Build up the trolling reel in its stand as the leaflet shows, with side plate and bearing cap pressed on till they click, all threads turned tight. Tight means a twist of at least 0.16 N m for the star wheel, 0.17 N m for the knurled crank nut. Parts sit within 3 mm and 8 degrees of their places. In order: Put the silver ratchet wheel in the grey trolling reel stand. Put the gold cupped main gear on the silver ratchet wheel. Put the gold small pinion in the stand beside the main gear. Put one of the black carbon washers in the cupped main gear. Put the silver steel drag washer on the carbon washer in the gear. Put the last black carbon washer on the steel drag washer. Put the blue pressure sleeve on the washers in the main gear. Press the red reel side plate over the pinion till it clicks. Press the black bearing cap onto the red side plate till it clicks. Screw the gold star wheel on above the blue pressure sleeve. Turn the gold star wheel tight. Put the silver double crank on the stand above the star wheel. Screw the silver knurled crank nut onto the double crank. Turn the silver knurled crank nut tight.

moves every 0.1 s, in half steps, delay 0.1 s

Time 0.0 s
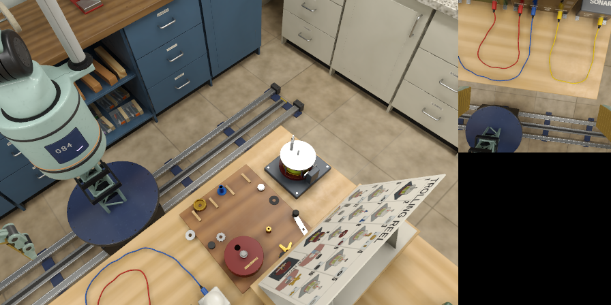C556 R370675293500600500424500435176e344517382

hold
R516506509
R541518520500502500500
R568528532500506500500
R586534537500512500500
R594538544500516500500
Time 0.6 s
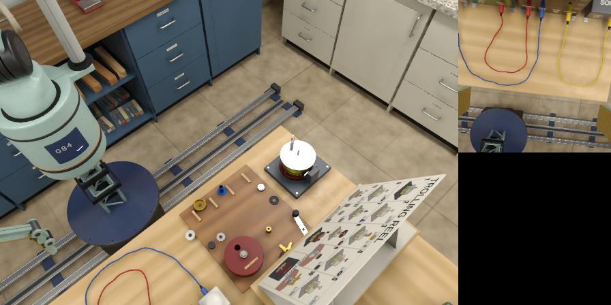C556 R381679298500600500422500437175e348518382

R596542544500518498500
R596540544500518498500
R596540544500520496460
R596542546500522496460
R594542546500522496460
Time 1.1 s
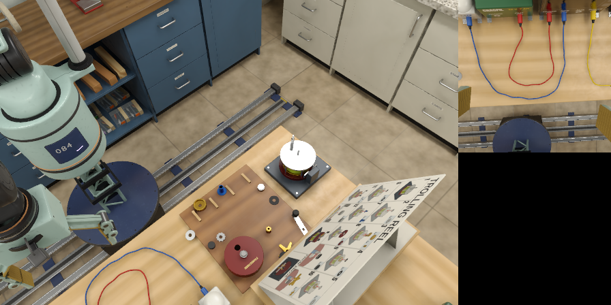C556 R408691312498600499411498455164e366522382

R594542546500522496460
R594544544500524494460
R594546544502524494460
R592546543502524496460
R594546544500524496460
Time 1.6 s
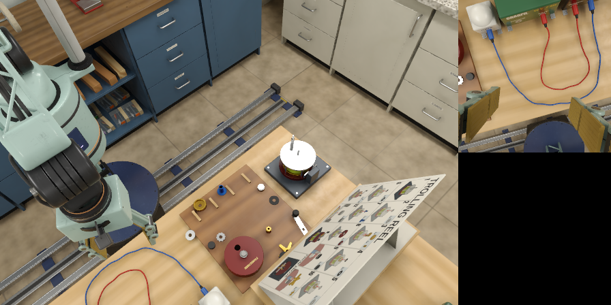C556 R431702323498600500404498473099e380527382

R592546543500524496460
R592548541500522494461
R592552539500522494500
R590554541500522496500
R590554541500520496500
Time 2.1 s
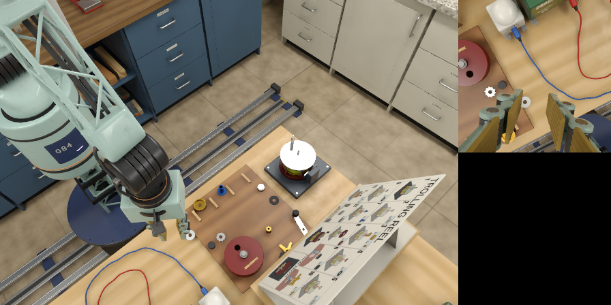C556 R455715335498600499400498495039e400537382

R586560539500518496500
R584564539500518494500
R574570534500514494500
R562574528500510494500
R543570519
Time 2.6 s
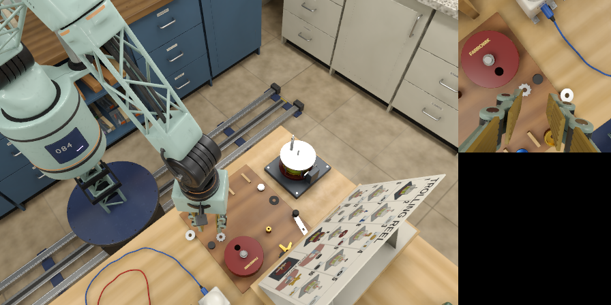C556 R476732345498600499401498511039e420550384

R521560509500502496500
R506542502
R502526500
R500516498
R500508500
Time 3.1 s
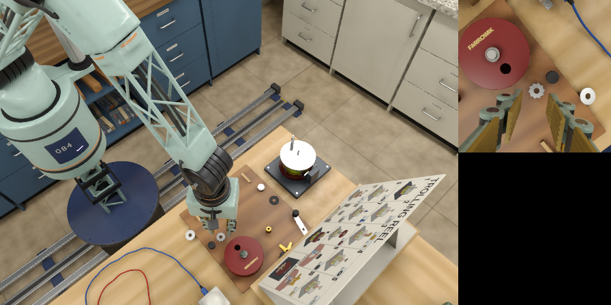C556 R481745347499600500401499513039e429560382

R500504500
hold
hold
hold
R498516500
R496532498
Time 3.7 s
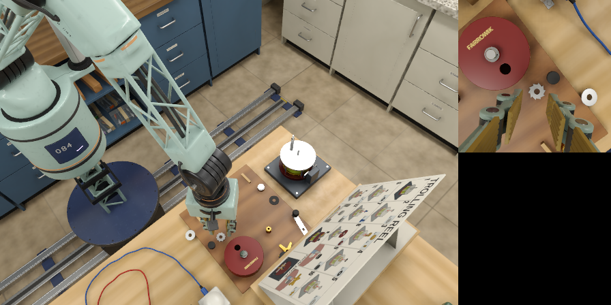C556 R481746347500600500401500512039e429561381

R496542498
R496538500502500498500
R498528500
R498518500
hold
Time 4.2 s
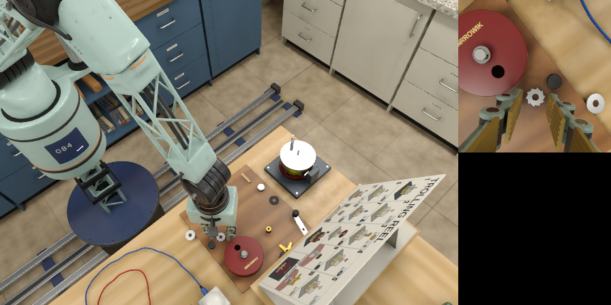C556 R480755347500600501401500512039e432567378

R500502500
hold
R500500500500500500481
hold
R500500500
